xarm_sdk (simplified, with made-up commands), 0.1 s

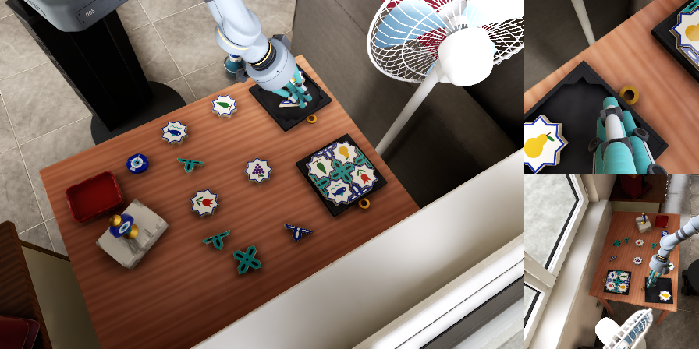R 678 205 64, 37 40 -84, 92 -28 28, 12. Base. Camera 944 -285 836, -24 31 -92, 75 66 2
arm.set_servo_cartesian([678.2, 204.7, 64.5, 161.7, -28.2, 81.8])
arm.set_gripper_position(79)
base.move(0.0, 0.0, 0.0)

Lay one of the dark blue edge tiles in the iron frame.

arm.set_servo_cartesian([688.9, 220.3, 59.5, 161.5, -28.7, 97.4])
arm.set_gripper_position(1)
base.move(-0.2, 0.1, 0.0)
